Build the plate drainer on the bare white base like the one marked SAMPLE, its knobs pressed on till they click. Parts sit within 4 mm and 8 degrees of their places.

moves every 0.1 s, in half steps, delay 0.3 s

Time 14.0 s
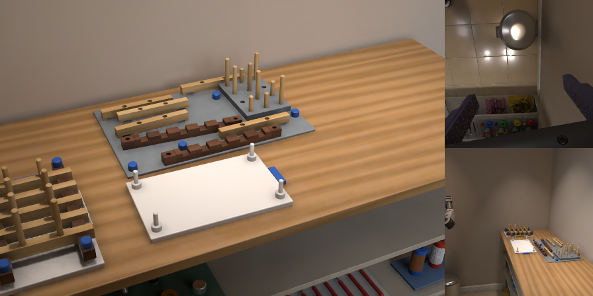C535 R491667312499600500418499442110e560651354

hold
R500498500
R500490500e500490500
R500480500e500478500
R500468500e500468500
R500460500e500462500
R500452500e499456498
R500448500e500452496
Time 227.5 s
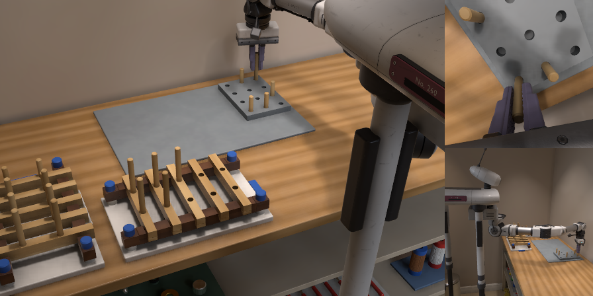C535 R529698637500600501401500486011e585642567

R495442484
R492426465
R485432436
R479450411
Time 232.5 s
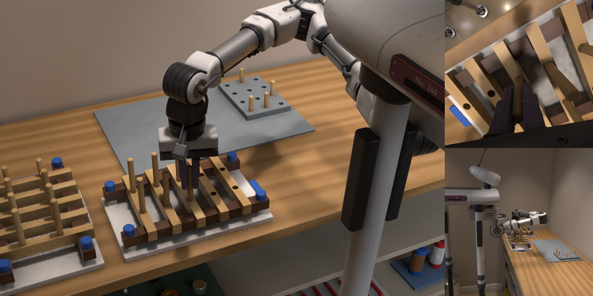C535 R490690491500600501401500486011e551626557

hold
hold
hold
hold
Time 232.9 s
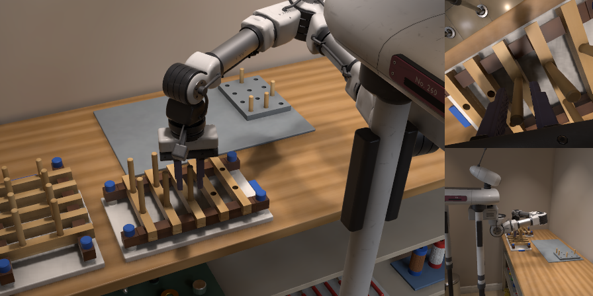C535 R490690491500600501401500486029e551626557

hold
hold
hold
hold
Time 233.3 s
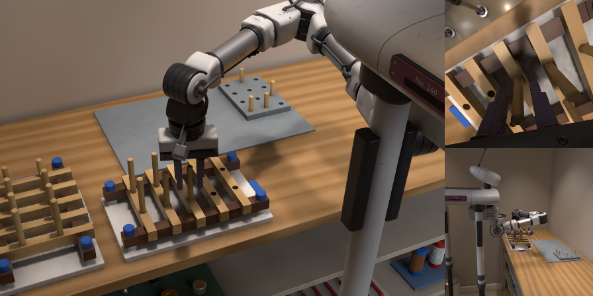C535 R490690491500600501401500486029e551626557

R500482500
R500462500
R500440500
R502426503
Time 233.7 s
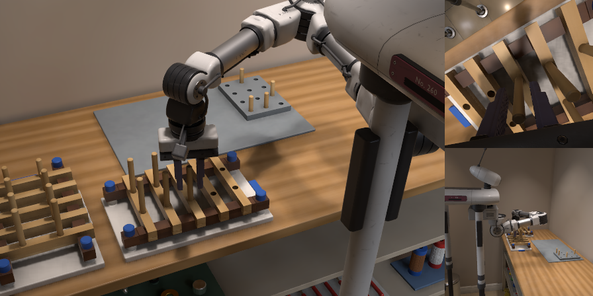C535 R490690491500600501401500486029e551626557

R507430522
R515448545
R524476575
R530498598
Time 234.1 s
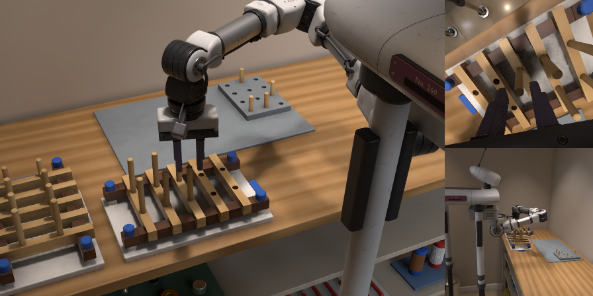C535 R490677491500600501401500486029e552621556

R533514607
R534520609
R536524608
R536522608
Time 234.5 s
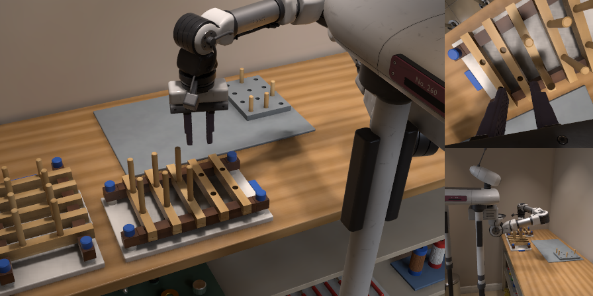C535 R496672508500600500401500486029e565620561

R535522606
R533522607
R533522607
R533520607
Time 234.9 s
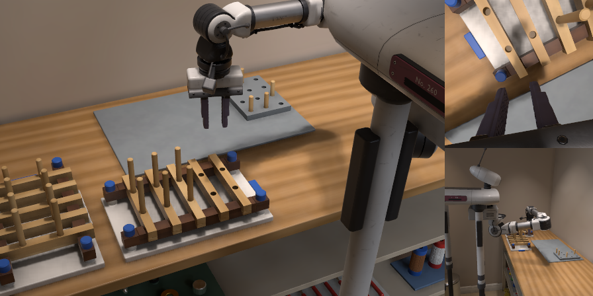C535 R503677530500600500401500486029e584626565

R533520607
R533522607e548528497
R535522606
R535522606
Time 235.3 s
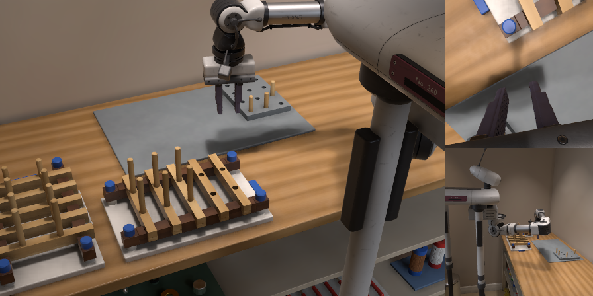C535 R510681552500600500401500486029e598631565

R533520607
R534522604501500502500
R531524592
R526526576
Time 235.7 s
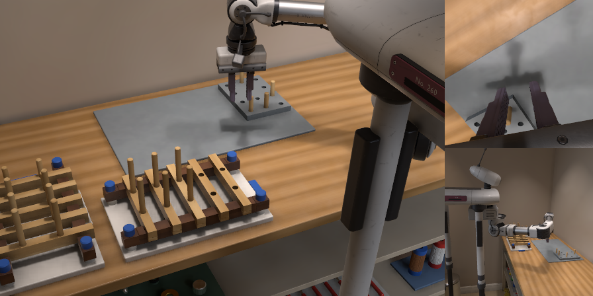C535 R518686574500600500401500486029e606636564

R514526548
R506522525
R501512509
hold
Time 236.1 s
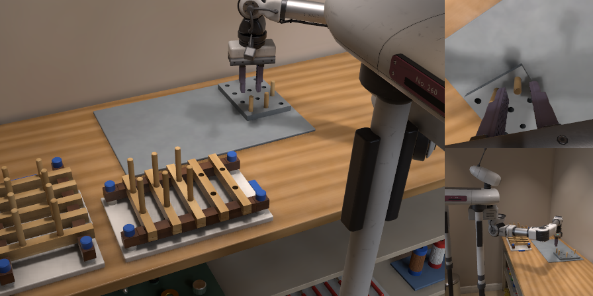C535 R524691592499600500401500486029e610639564

hold
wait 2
R500516500
R499532498
R501542497
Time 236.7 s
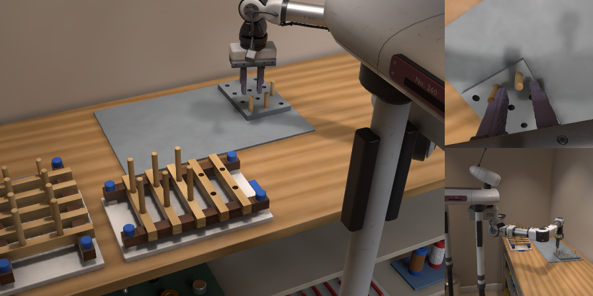C535 R524693594499600501401500486029e609640564

R500540500
R501530502
R500520500
hold
